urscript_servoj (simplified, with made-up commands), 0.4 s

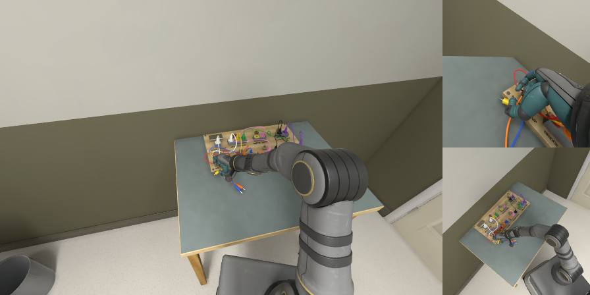R joints -7 30 13 113 105 25 -117, 489 256 37, 1 34 -94, 75 62 24, 10, tips 14 23 90, 14 55 92, 5 36 63. Torso joints 540. Base. Camera 20 171 654, 69 10 -71, 15 -99 0
servoj([-0.1193, 0.5286, 0.2211, 1.9691, 1.8242, 0.4291, -2.0458])
rq_move(223)
set_thumb([0.014, 0.023, 0.090])
set_index([0.014, 0.055, 0.092])
set_middle([0.005, 0.036, 0.063])
set_torso([0.540])
set_base([0.000, 0.000, 0.0000])

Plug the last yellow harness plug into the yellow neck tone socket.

servoj([-0.1283, 0.6168, 0.1999, 1.9359, 1.9120, 0.4525, -2.1622])
rq_move(222)
set_index([0.014, 0.056, 0.092])
